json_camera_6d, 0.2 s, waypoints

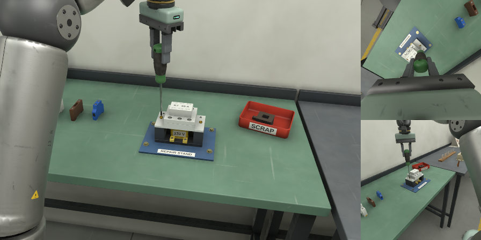R -49 -159 788, -4 84 54, -65 -43 63, 31. Camera 535, 4 -84 -54
{"arm": {"position": [-0.049, -0.159, 0.788], "rotation": [-0.760, 0.326, -0.563, -0.649, -0.429, 0.628], "gripper": 0.031}}

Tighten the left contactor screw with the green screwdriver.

{"arm": {"position": [-0.048, -0.159, 0.787], "rotation": [-0.341, 0.495, -0.799, -0.939, -0.213, 0.269], "gripper": 0.022}}
